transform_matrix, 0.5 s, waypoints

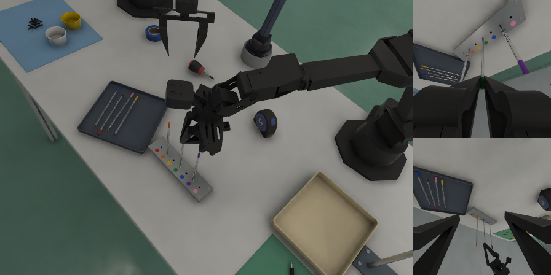R 311 -78 168, 40 37 -84, -68 74 0, 66. L 500 94 151, 35 -36 -87, 74 67 2, 4. Camera 785 295 713, -48 -25 -84, -63 77 14
right matrix: -0.620 -0.677 0.397 0.311 -0.570 0.736 0.365 -0.078 -0.539 0.000 -0.842 0.168; gripper: 0.066
left matrix: -0.576 0.741 0.346 0.500 0.648 0.672 -0.359 0.094 -0.498 0.018 -0.867 0.151; gripper: 0.004

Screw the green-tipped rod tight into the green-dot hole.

right matrix: -0.620 -0.677 0.396 0.311 -0.571 0.736 0.364 -0.078 -0.538 0.000 -0.843 0.167
left matrix: 0.124 0.990 -0.059 0.499 0.860 -0.137 -0.492 0.093 -0.495 0.010 -0.869 0.150; gripper: 0.000
